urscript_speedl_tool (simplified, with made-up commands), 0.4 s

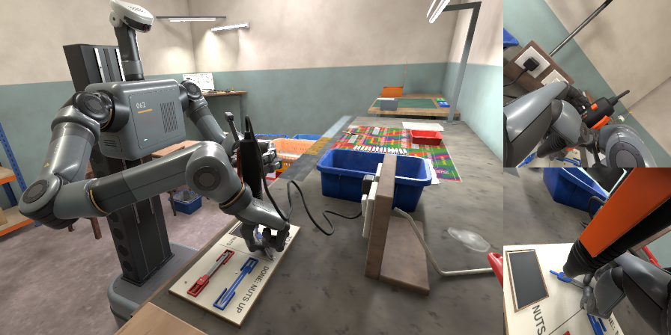R 17 358 434, -2 100 0, 99 2 12, 0, tips 17 34 108, 24 53 109, 6 45 63, -13 39 58. L -12 184 490, -30 -1 -95, -95 5 30, 40, tips 17 -19 124, 26 -76 125, 6 -76 125, -13 -38 59. Base. Camera 370, -2 37 93, 100 5 0

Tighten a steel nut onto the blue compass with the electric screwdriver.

right: speedl(in_tool([0.000, 0.000, 0.000, 0.00, 0.00, 0.00]), a=5)
right: rq_move(255)
right: set_thumb([0.000, 0.000, 0.000])
right: set_index([0.000, 0.000, 0.000])
right: set_middle([0.000, 0.000, 0.000])
right: set_ring([0.000, 0.000, 0.000])
left: speedl(in_tool([0.000, 0.000, 0.000, 0.00, 0.00, 0.00]), a=5)
left: rq_move(188)
left: set_thumb([0.000, 0.000, 0.000])
left: set_index([0.000, 0.000, 0.000])
left: set_middle([0.000, 0.000, 0.000])
left: set_ring([0.000, 0.000, 0.000])
set_base([0.000, 0.000, 0.000])
